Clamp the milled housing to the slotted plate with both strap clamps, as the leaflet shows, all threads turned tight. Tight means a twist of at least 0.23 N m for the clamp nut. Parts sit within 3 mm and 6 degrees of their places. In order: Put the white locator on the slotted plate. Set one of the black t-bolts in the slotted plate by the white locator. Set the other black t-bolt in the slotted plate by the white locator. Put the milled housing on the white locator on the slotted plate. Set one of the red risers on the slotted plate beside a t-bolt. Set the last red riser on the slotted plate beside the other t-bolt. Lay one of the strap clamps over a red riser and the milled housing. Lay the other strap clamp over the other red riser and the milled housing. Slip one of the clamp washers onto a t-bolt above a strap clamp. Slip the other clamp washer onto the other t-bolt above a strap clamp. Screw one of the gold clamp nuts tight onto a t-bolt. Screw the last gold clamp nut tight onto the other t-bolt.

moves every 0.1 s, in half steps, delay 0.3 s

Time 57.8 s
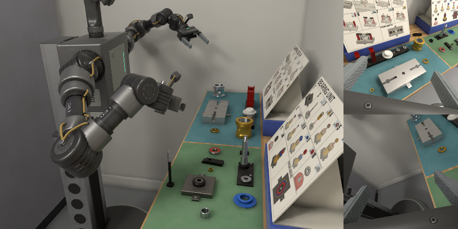C523 R492595504508542591593528478110e436595416 L535568655555549432420508440110e441556727

hold
L502502499
L508506497497498503500
L520516491492496507500
L534528483490496512500
L546540475487496517500
L557550463487494522500e577538485
Re497498499 L565560449488492526500e592532478
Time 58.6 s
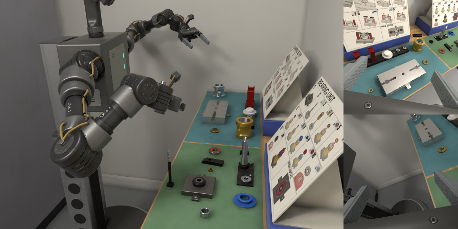C523 R492595504508542591593528478110e436595416 L537570654555548432421504439110e443557727

L568568435491492529500e604524469
L569572420496494531500e614512457
L566576412505494532500e619504440
L564576411513492529500e621488433
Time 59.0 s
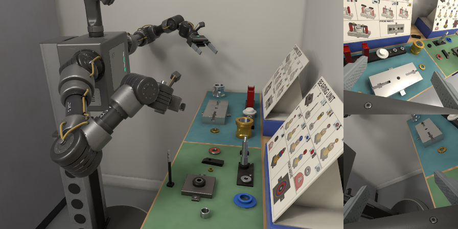C523 R492595504508542591593528478110e436595416 L548580647550550429424486436110e459564724

L558574413520490527500e615470423
L551566424525488521500e601456415
L548554438531488514500e590450414
L546544456533488509500e577444413
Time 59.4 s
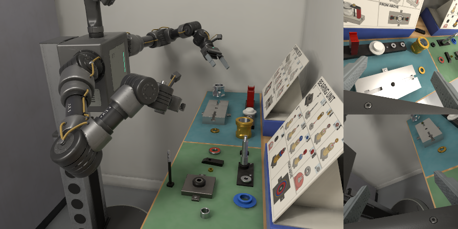C523 R492595504508542591593528478110e436595416 L562596629541561432432471433110e484565712

L545532471536486504500e563440416
L542520487534486500500e547438424
L537506497528488496500e534446435
L531500504523488494500e523456447
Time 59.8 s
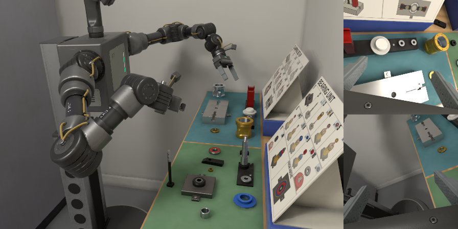C523 R492595504508542591593528478110e436595416 L573608616537578449441477422110e504555695

L521498505518492496500e516468460
L512496504509496497500
L505496502504498499500
hold
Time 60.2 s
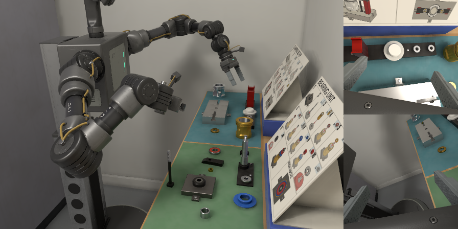C523 R492595504508542591593528478110e436595416 L581611614542586470449495414110e512544681

hold
hold
L511522494502500499494
L521544488502500499485
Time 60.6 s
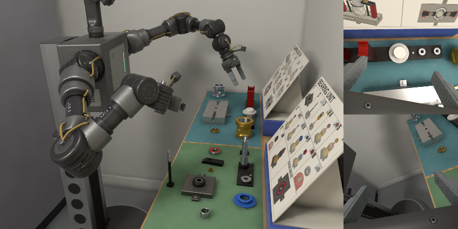C523 R492595504508542591593528478110e436595416 L583610615543587475451500413110e513541678

L532564482
L537574478500500500484
L535574479
L528566484
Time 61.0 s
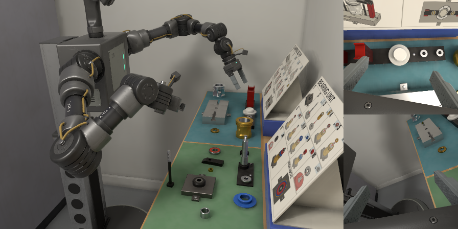C523 R492595504508542591593528478110e436595416 L586616613543587476450500413098e515544675

L519552489
L511538494
L506520498499500498500
L502510499
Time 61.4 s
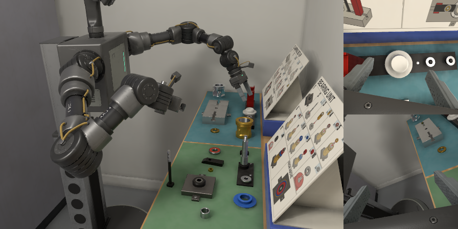C523 R492595504508542591593528478110e436595416 L593631609543587476450500413090e520553668

hold
hold
L500500500
hold
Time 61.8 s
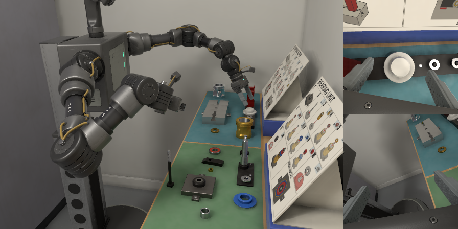C523 R492595504508542591593528478110e436595416 L594636609543587476450501413090e521557666

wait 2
L503520497500500500497
L506540494498500501495
L507546495
L509538497500500500497
L508532497
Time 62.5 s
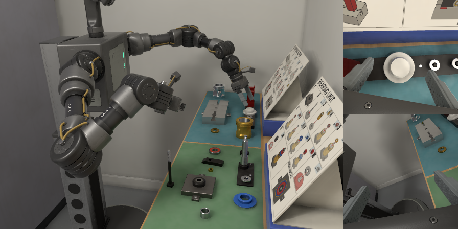C523 R492595504508542591593528478110e436595416 L594637608544587476450501413088e521558666

L505528496
L501518497
hold
L500500500
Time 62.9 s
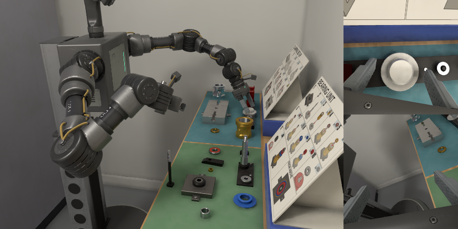C523 R492595504508542591593528478110e436595416 L596646607543587475450500413082e523564663

L500500500500498500497
hold
hold
hold
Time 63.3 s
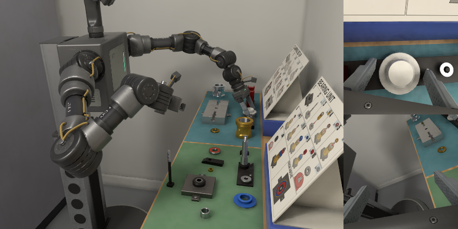C523 R492595504508542591593528478110e436595416 L596648607543587475450500413082e523565662

L500500500500502500460
L500498500500502500460
L500498500500500500490
L500500500499500498490
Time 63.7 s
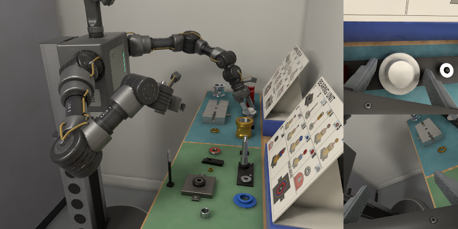C523 R492595504508542591593528478110e436595416 L596648607543587476451500413071e523565662

L500500500499500498490
hold
hold
hold
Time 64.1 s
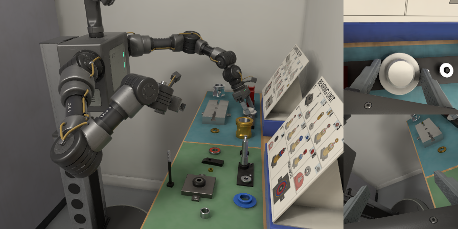C523 R492595504508542591593528478110e436595416 L596648607543587475450500413067e523565662

hold
L498484501
Re500500500 L498466501e499472503
L492450503
L480444505
L451452511
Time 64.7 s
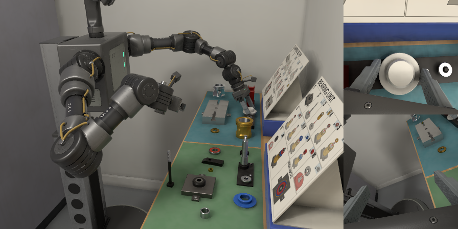C523 R493595504508542591593528478110e436595416 L596646607544587475451500413067e523565663

L425464516
L407478519499500503500
L403486520
L401488521
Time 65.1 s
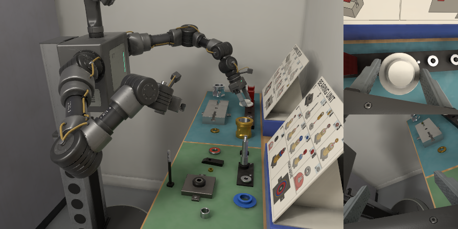C523 R493595504508541591593528478110e436595416 L589636608544586476451500413067e520557668

L405486519e469484549
L409492518e469484545
L419500516
L446516511
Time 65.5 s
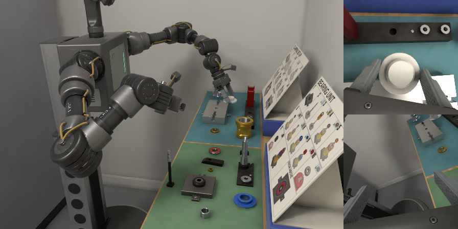C523 R492595504508542591593528478110e436595416 L569632613544586475451500413067e514554681

L476528504
L492526501
L498512501
hold
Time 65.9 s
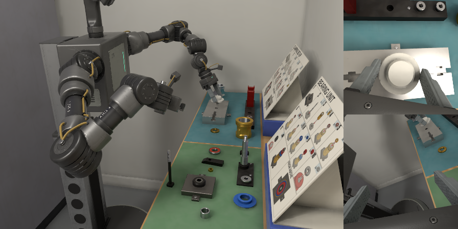C523 R492595504508542591593528478110e436595416 L555634615543587475451500413067e509553689

hold
hold
hold
hold
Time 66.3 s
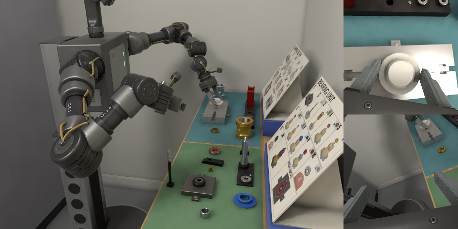C523 R492595504508542591593528478110e436595416 L554636615543587475451499413067e509555689

L500502500
L500504500
L499506498501500497500
L499506498
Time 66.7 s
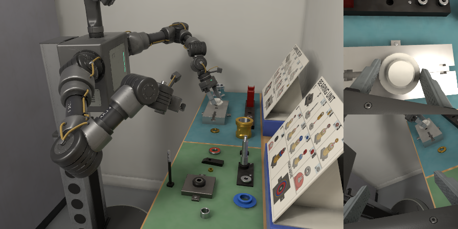C523 R493595504508542591593528478110e436595416 L554636615543587475451499413067e509555689

L500506500
L500506500
L500506500
L500506500
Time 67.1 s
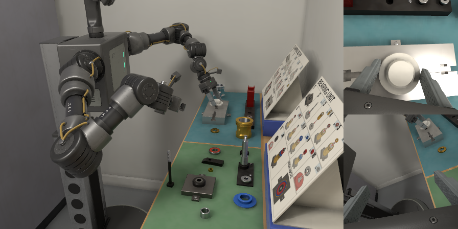C523 R492595504508542591593528478110e436595416 L554638615544587476451500413067e509556688

L500506500
L500506500
L500504500
L500504500
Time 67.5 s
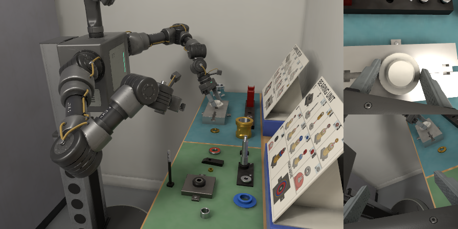C523 R492595504508542591593528478110e436595416 L555639615544587476451500413067e509557688

L498506501
L500508500
L500506500
L500506500
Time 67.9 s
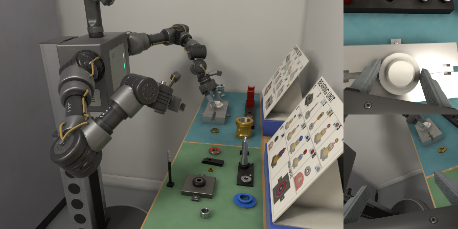C523 R492595504508542591593528478110e436595416 L554640615544586476451500413067e509558688

L500508500
L500508500
L500506500
hold
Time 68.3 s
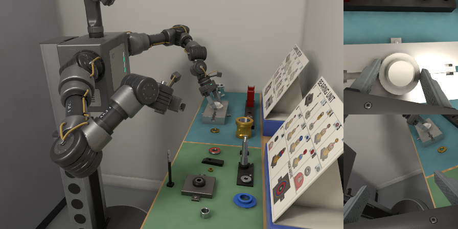C523 R492595504508542591593528478110e436595416 L555642615544587476451500413067e509559688

hold
L500502500500500500511
hold
hold
hold
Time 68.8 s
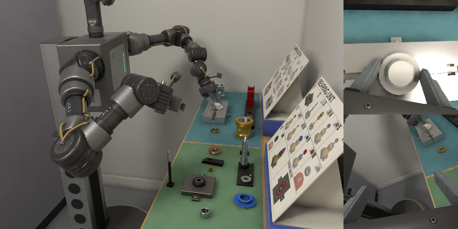C523 R492595504508542591593528478110e436595416 L555643615544587476451500413067e510560688

L498496501
L495480504
L491460505
L489448506
L491442505e491458505
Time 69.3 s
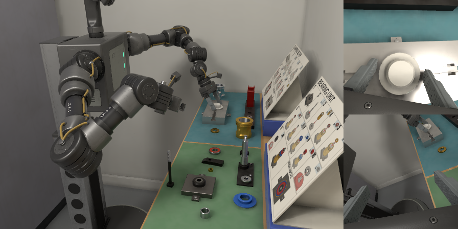C523 R492595504508542591593528478110e436595416 L554643615544587476451500413078e509560688

L495436504e491452503
L499434503e490452501
L500442500
L500458500
